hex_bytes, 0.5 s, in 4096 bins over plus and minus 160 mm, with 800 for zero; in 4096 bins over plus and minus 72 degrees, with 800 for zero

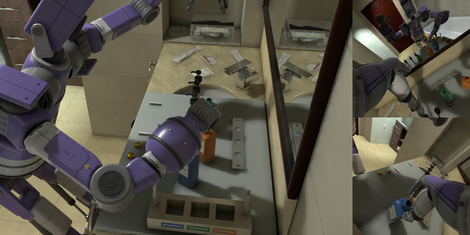R 37 744 839, 0 100 0, -14 0 99, 52, tips 15 13 125, 24 80 126, 6 79 126, -10 40 66. L 99 435 1184, 0 100 0, -99 0 15, 96, tips 15 12 123, 21 -106 124, 4 -106 125, -13 -107 122. Base. Camera 921, 0 60 80, 100 0 0

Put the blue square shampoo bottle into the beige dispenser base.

8008018B58027F680EA4680283C8008007868017FF78E801800800800800800800800800800000800800800800800800800800800800800800800800800
